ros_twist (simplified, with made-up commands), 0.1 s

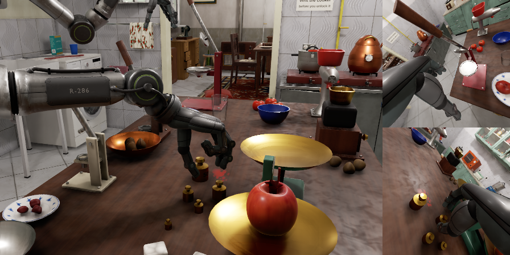R 523 -575 74, 17 -12 -98, 99 1 17, 48, tips 18 23 148, 28 88 149, 7 89 149, -12 48 79, -26 46 71. L 729 265 366, 0 0 -100, -100 0 0, 114, tips 18 13 147, 25 -124 148, 5 -124 149, -15 -125 145, -33 -123 122. Camera 191 -1195 403, 40 86 -32, 90 -43 -1

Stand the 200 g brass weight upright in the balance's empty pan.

right_twist: {linear: {x: 0.000, y: 0.000, z: 0.000}, angular: {x: 0.00, y: 0.00, z: 0.00}}
right_gripper: {position: 0.048}
right_thumb: {thumb_x: 0.000, thumb_y: 0.000, thumb_z: 0.000}
right_index: {index_x: 0.000, index_y: 0.000, index_z: 0.000}
right_middle: {middle_x: 0.000, middle_y: 0.000, middle_z: 0.000}
right_ring: {ring_x: 0.000, ring_y: 0.000, ring_z: 0.000}
right_little: {little_x: 0.000, little_y: 0.000, little_z: 0.000}
left_twist: {linear: {x: 0.000, y: 0.000, z: 0.000}, angular: {x: 0.00, y: 0.00, z: 0.00}}
left_gripper: {position: 0.114}
left_thumb: {thumb_x: 0.000, thumb_y: 0.000, thumb_z: 0.000}
left_index: {index_x: 0.000, index_y: 0.000, index_z: 0.000}
left_middle: {middle_x: 0.000, middle_y: 0.000, middle_z: 0.000}
left_ring: {ring_x: 0.000, ring_y: 0.000, ring_z: 0.000}
left_little: {little_x: 0.000, little_y: 0.000, little_z: 0.000}
